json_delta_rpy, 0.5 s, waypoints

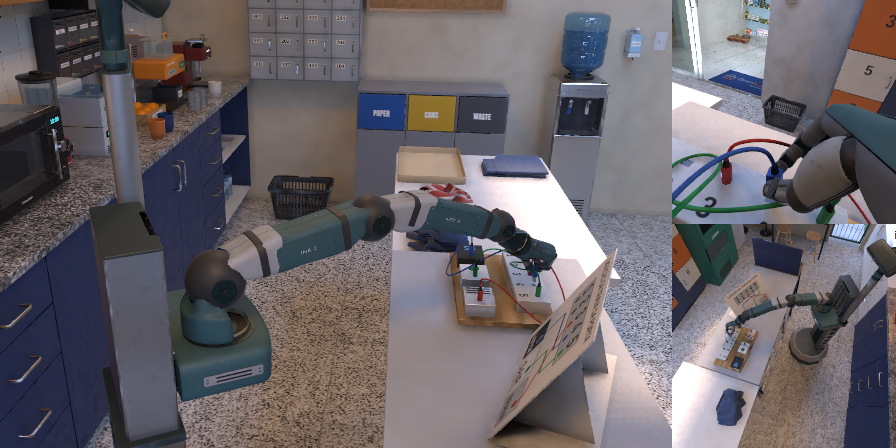R 908 83 104, 30 43 -85, 87 -50 6, 1, tips 14 35 124, 16 58 125, 7 45 62. Base. Camera -195 -1120 855, 38 84 -38, 91 -40 1

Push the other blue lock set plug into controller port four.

{"arm": {"position": {"x": -1.9, "y": -1.0, "z": -5.8}, "rotation": {"roll": 5.0, "pitch": -2.6, "yaw": -4.2}, "grip": 0.00, "thumb": {"thumb_x": 1.8, "thumb_y": 14.3, "thumb_z": -5.0}, "index": {"index_x": 2.0, "index_y": -12.9, "index_z": -4.8}, "middle": {"middle_x": -0.1, "middle_y": 0.0, "middle_z": 0.3}}, "base": {"forward": -0.1, "left": 0.0, "turn_left": 0.0}}
